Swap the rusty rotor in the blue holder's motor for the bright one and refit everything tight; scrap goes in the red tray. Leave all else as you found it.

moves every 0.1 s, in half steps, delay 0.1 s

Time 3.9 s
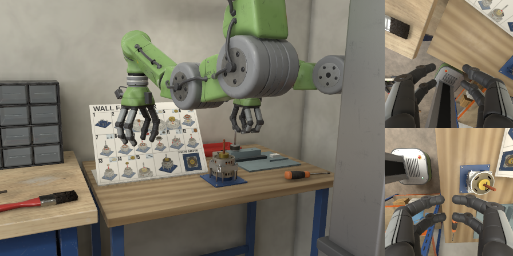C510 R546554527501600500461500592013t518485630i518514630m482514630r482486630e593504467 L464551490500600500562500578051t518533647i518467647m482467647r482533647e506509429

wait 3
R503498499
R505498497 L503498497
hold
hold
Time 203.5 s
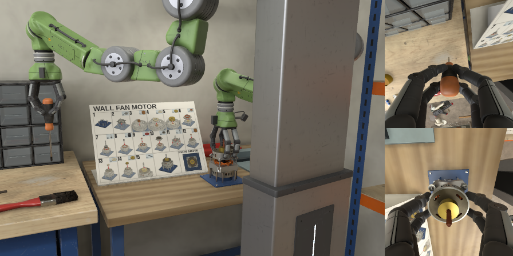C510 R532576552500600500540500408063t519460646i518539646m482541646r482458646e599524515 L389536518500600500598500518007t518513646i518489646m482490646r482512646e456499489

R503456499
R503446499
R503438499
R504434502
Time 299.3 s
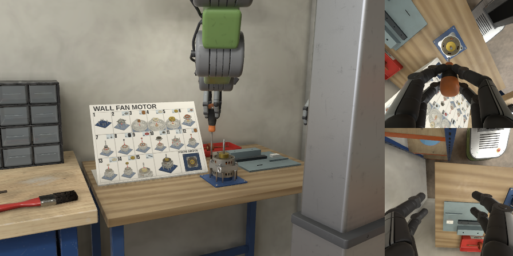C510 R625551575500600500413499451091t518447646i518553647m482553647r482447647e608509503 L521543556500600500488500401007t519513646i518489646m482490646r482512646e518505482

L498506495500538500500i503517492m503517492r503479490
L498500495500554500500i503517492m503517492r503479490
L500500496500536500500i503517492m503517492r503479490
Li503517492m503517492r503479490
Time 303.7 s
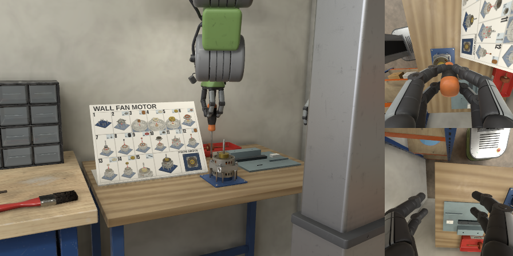C510 R625551575500600500413499451091t518447646i518553647m482553647r482447647e608509503 L520542556500600500447500585007t519513646i518489646m482490646r482512646e518499481

L500498496500390500500i503517492m503517492r503479490
L498498495500390500500i503517492m503517492r503479490
L500498496500388500500i503517492m503517492r503479490
L500498496500388500500i503517492m503517492r503479490
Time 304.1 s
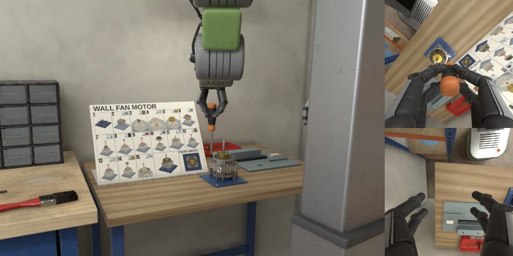C510 R625551575500600500413499451091t518447646i518553647m482553647r482447647e608509503 L520542556500600500402500519007t519513646i518489646m482490646r482512646e518502482

L500498496500388500500i503517492m503517492r503479490
L499498497500388500500i503517492m503517492r503479490e500500504
L499496497500388500500i503517492m503517492r503479490
L500498496500388500500i503517492m503517492r503479490e501498503
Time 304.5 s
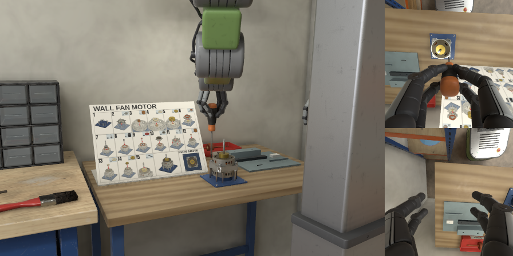C510 R625551575500600500413499451091t518447646i518553647m482553647r482447647e608509503 L520542556500600500420500440007t519513646i518489646m482490646r482512646e518504482

L500498496500394500500i503517492m503517491r503479489
L500500496500406500500i503517492m503517491r503479489
L499504497500428500500i503517492m503517492r503479490
L499510497500464500500i503517492m503517492r503479490
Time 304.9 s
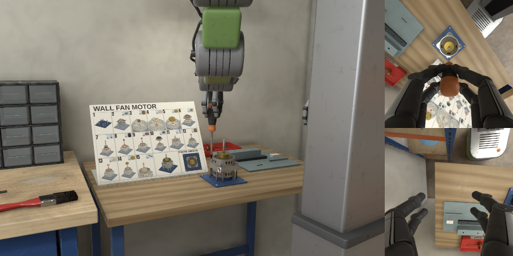C510 R625551575500600500413500451091t518447646i518553647m482553647r482447647e608509503 L521543556500600500481500402007t519513646i518489646m482490645r482512646e518505483

L500512496501502498500i503517492m503517492r503479490
L500506496503540499500i503517492m503517492r503479490e500494496
L498500495502554501500i503517492m503517492r503479490
L498500495500534500500i503517492m503517492r503479490
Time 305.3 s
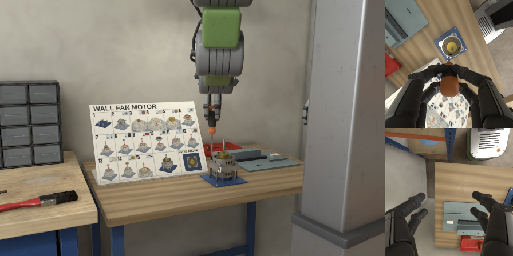C510 R625551575500600500413499451091t518447646i518553647m482553647r482447647e608509503 L521545556500600500473500404007t519512646i518489646m482490645r482512646e518505482

Li503517492m503517492r503479490
L499500497i503517492m503517492r503479490
Li503517492m503517492r503479490
L500500496500518500500i503517492m503517492r503479490
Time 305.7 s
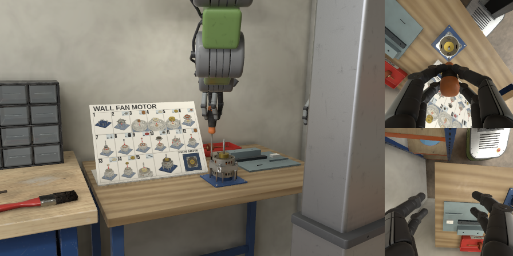C510 R625551575500600500413499451091t518447646i518553647m482553647r482447647e608509503 L521545556500600500464500407007t519512646i518489646m482490645r482512646e518505482

L500500496500560500500i503517492m503517492r503479490
L500500496500596500500i503517492m503517492r503479490
L498500495500610500500i503517492m503517492r503479490
L497500496500612500500i503517492m503517492r503479490
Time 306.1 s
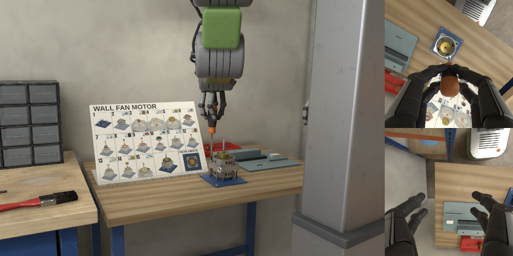C510 R625551575500600500413499451091t518447646i518553647m482553647r482447647e608509503 L521545556500600500424500435007t519512646i518489646m482490645r482512646e518503481

L497500496500612500500i503517492m503517492r503479490
L499500497500612500500i503517492m503517492r503479490
L499500497500612500500i503517492m503517492r503479490
L499500497501612498500i503517492m503517492r503479490
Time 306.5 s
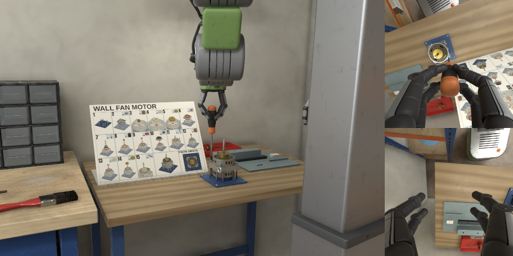C510 R625551575500600500413499451091t518447646i518553647m482553647r482447647e608509503 L520545556500600500401500512007t519512646i518489646m482490645r482512646e518500481

L499500497501612498500i503517492m503517492r503479490
L499500497500612500500i503517492m503517492r503479490
L499500497502612501500i503517492m503517492r503479490
L499500497502612501500i503517492m503517492r503479490
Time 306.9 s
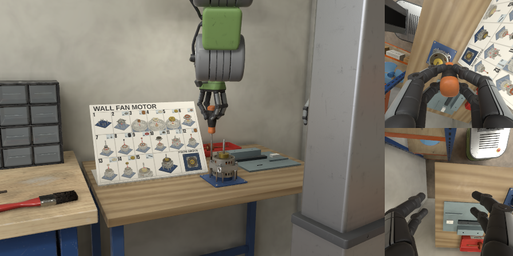C510 R625551575500600500413500451091t518447646i518553647m482553647r482447647e608509503 L520545556500600500442500582007t519512646i518489646m482490645r482512646e518496480

L500500496500612500500i503517492m503517492r503479490
L500500496500612500500i503517492m503517492r503479490
L499500497501612498500i503517492m503517492r503479490e498474499
L499500497501612498500i503517492m503517492r503479490
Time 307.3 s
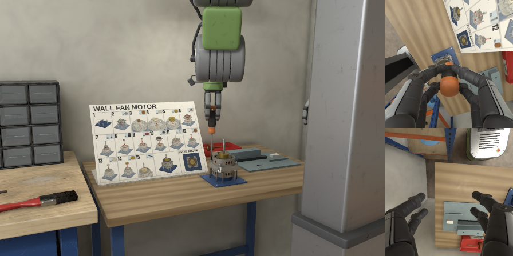C510 R625551575500600500413499451091t518447646i518553647m482553647r482447647e608509503 L520545556500600500521500598007t519512646i518489646m482490645r482512646e518492479

L499500497500612500500i503517492m503517492r503479490
L500500496500612500500i503517492m503517492r503479490e501492503
L500500496500612500500i503517492m503517492r503479490e501502503
L499500497501612498500i503517492m503517492r503479490
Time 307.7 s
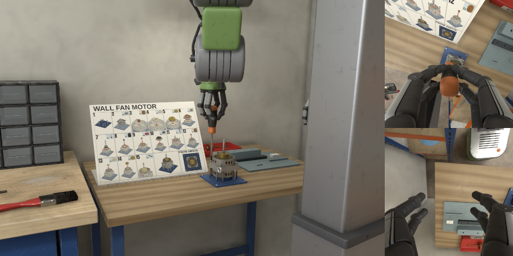C510 R625551575500600500413500451091t518447646i518553647m482553647r482447647e608509503 L520545556500600500587500550007t519512646i518489646m482490645r482512646e518489479

L499500497501612498500i503517492m503517492r503479490
L500496496500594500500i503517492m503517492r503479490
L500488496500552500500i503517492m503517492r503479490
L499482497500500500500i503517492m503517492r503479489
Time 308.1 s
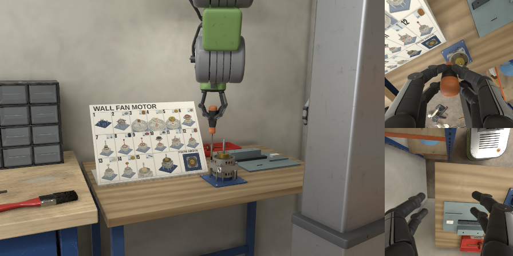C510 R625551575500600500413499451091t518447646i518553647m482553647r482447647e608510503 L521545556500600500598500480007t519512646i518489646m482490645r482512646e518486478

L499484497500442500500i503517492m503517492r503479489
L499492497500402500500i503517492m503517492r503479490
L499498497500388500500i503517492m503517492r503479490
L497498496500388500500i503517492m503517492r503479490
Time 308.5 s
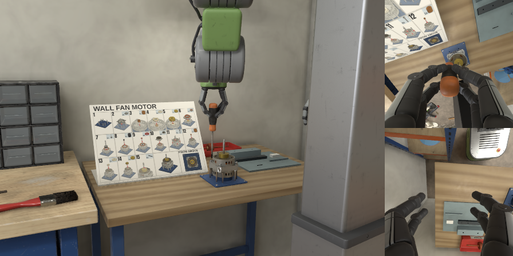C510 R625551575500600500413499451091t518447646i518553647m482553647r482447647e608509503 L521542556500600500596500527007t519512646i518489646m482490645r482512646e518489479

L497498496500388500500i503517492m503517492r503479490
L499498497500388500500i503517492m503517492r503479490
L500498496499388502500i503517492m503517492r503479490
L500498496499388502500i503517492m503517492r503479490
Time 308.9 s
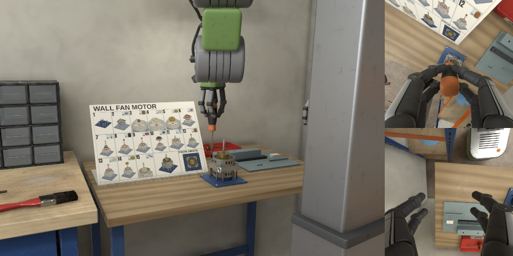C510 R625551575500600500413499451091t518447646i518553647m482553647r482447647e608509503 L520543556500600500545500589007t519512646i518489646m482490645r482512646e518493480

L500498496500390500500i503517492m503517492r503479490
L498498495500390500500i503517492m503517492r503479490
L497498496500388500500i503517492m503517492r503479490
L499498497500388500500i503517492m503517492r503479490
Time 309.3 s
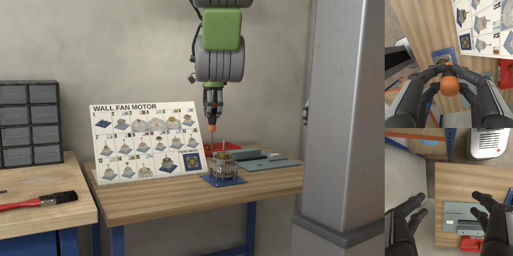C510 R625551575500600500413499451091t518447646i518553647m482553647r482447647e608509503 L520543556500600500465500594007t519512646i518489646m482490645r482512646e518498480

L500498496500388500500i503517492m503517492r503479490
L500498496499388502500i503517492m503517492r503479490
L500498496499388502500i503517492m503517492r503479490
L500498496500388500500i503517492m503517492r503479490
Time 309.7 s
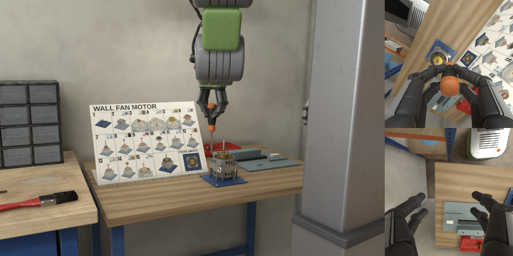C510 R625551575500600500413500451091t518447646i518553647m482553647r482447647e608509503 L520543556500600500407500537007t519512646i518489646m482490645r482512646e518501481

L500498496500388500500i503517492m503517492r503479490
L499498497500388500500i503517492m503517492r503479490
L499496497500388500500i503517492m503517492r503479490e500502504
L500498496500390500500i503517492m503517492r503479490
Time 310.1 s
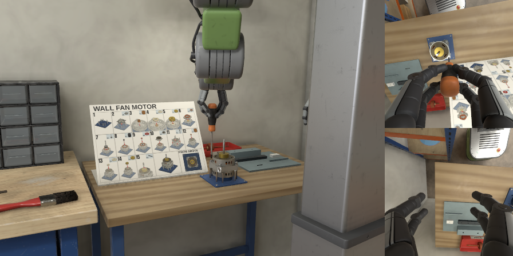C510 R625551575500600500413499451091t518447646i518553647m482553647r482447647e608509503 L521543556500600500410500457007t519512646i518489646m482490645r482512646e518504482

L500498496500390500500i503517492m503517492r503479490e500500500
L500498496500394500500i503517492m503517492r503479490
L499500497500406500500i503517492m503517492r503479490e499500502
L499504497502428501500i503517492m503517492r503479490
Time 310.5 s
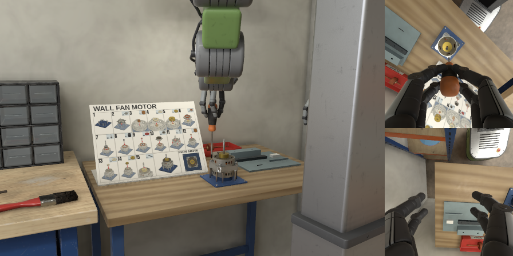C510 R625551575500600500413499451091t518447646i518553647m482553647r482447647e608509503 L521543556500600500468500405007t519512646i518489646m482490645r482512646e518504482

L500510496500462500500i503517492m503517492r503479490
L500510496500500500500i503517492m503517492r503479490
L497506496500540500500i503517492m503517492r503479490
L498502495500554500500i503517492m503517492r503479490
